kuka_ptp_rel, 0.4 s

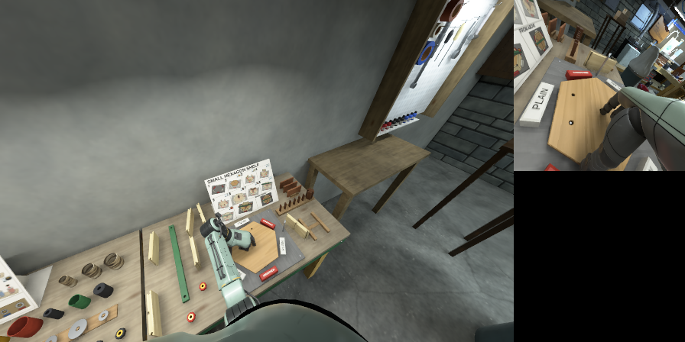R joints -55 13 82 -36 -106 110, 437 298 41, 5 3 -100, 50 -87 -1, 66, tips 19 0 150, 20 116 150, 8 53 81, -14 50 72. Torso joints 792. Base. Head 28 42. Camera 104 38 939, 66 34 -67, 46 -89 0

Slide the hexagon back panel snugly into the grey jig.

PTP_REL {A1 -0.13, A2 1.39, A3 -1.99, A4 0.68, A5 -1.55, A6 3.35}
GRIP(61.5)
